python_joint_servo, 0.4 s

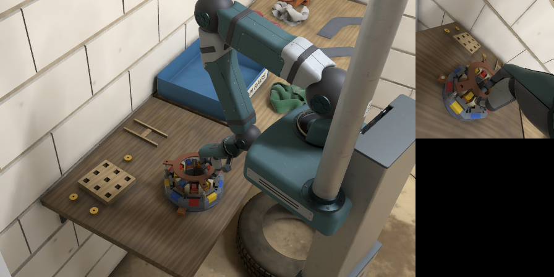R joints -6 71 138 -66 0, 360 47 122, -1 0 -100, 99 10 -1, 6, tips 17 32 124, 16 60 126, 7 45 63. Torso joints 920. Base. Camera -300 812 1214, 48 -55 -68, -72 -70 5
arm.servo_j([-0.106, 1.241, 2.413, -1.147, 0.005])
arm.gripper.move(0.006)
arm.move_thumb(0.017, 0.032, 0.124)
arm.move_index(0.016, 0.060, 0.126)
arm.move_middle(0.007, 0.045, 0.063)
torso.move(0.920)
base.move(0.000, 0.000, 0.000)

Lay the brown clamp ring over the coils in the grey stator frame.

arm.servo_j([-0.108, 1.260, 2.409, -1.183, -0.025])
arm.gripper.move(0.000)
arm.move_thumb(0.016, 0.044, 0.120)
arm.move_index(0.018, 0.047, 0.121)
base.move(0.000, 0.000, 0.001)
